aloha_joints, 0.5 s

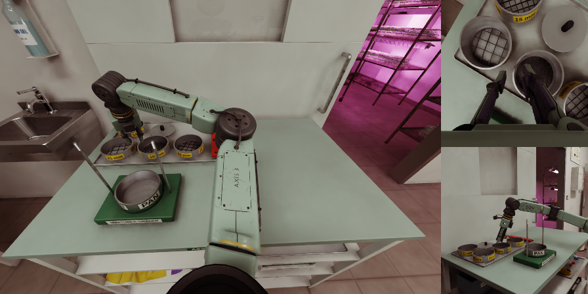R joints 15 104 -80 87 89 -85 -138, 772 323 105, 31 19 -93, 53 -85 0, 32. Torso joints 610. Base. Head -3 40. Camera 241 -4 489, 76 -4 -64, -5 -100 0
[0.260, 1.810, -1.391, 1.524, 1.554, -1.480, -2.401, 0.27, 0.610, 0.000, 0.000, 0.000, -0.050, 0.699]

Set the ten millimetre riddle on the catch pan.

[0.261, 1.799, -1.397, 1.534, 1.539, -1.471, -2.394, 0.27, 0.610, 0.000, 0.000, 0.000, -0.052, 0.698]
